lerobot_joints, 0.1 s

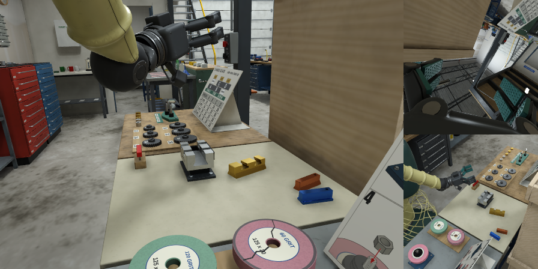R joints 155 32 16 132 -29 66 -23, 741 -157 402, 88 39 27, -39 92 -5, 112. Torso joints 588. Camera 394 -668 357, 54 78 -30, 81 -58 -3
{"j1.pos": 154.8, "j2.pos": 32.3, "j3.pos": 15.8, "j4.pos": 132.4, "j5.pos": -29.3, "j6.pos": 66.0, "j7.pos": -22.8, "grip.pos": 100, "t1.pos": 588.2}

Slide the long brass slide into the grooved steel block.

{"j1.pos": 152.3, "j2.pos": 35.5, "j3.pos": 23.5, "j4.pos": 133.3, "j5.pos": -17.3, "j6.pos": 64.0, "j7.pos": -10.3, "grip.pos": 100, "t1.pos": 587.3}
